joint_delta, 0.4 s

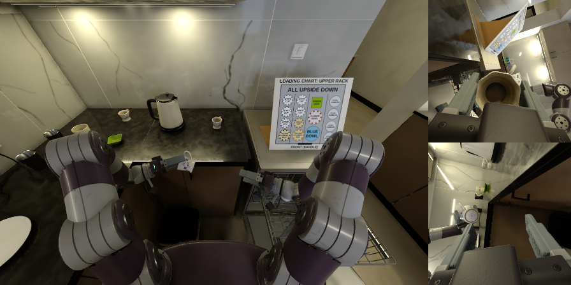R joints 32 25 25 127 -93 -79 70, 391 -136 916, 48 86 -19, 26 -35 -90, 83. L joints 30 21 28 114 -95 -90 79, 427 142 982, 42 -91 -2, -43 -22 88, 67. Torso joints 585. Base. Head 0 43. Camera 25 0 1467, 73 0 -68, 0 -100 0

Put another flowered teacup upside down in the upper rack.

R378432495612614380638500 L352480523606684469629490 B500500500
